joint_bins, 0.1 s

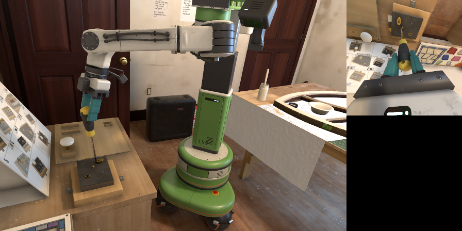R joints -21 102 96 92 -90 -73 -50, 825 -243 249, 25 -10 -96, 39 92 0, 32. Torso joints 457. Base. Camera 1368 222 592, -85 -29 -43, -36 93 8

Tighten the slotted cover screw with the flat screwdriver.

133 126 129 115 120 119 128 0 128 128 128 128
